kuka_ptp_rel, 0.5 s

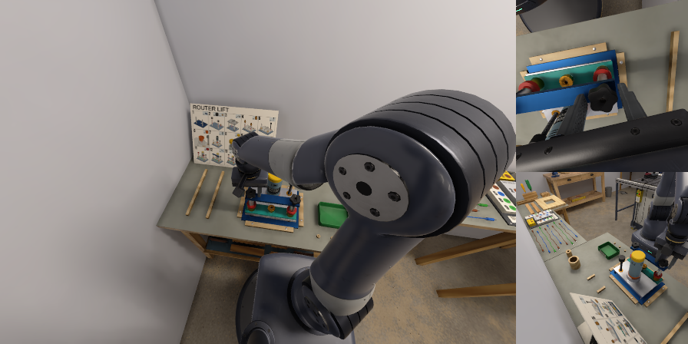R joints -41 19 103 0 58 -145, 330 238 171, 0 0 -100, -11 99 0, 47. Torso joints 528. Base. Head 9 52. Camera 15 166 707, 61 9 -79, 15 -99 0

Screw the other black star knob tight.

PTP_REL {A1 0.00, A2 0.14, A3 -0.24, A4 -0.05, A5 0.21, A6 -8.15}
GRIP(0.2)
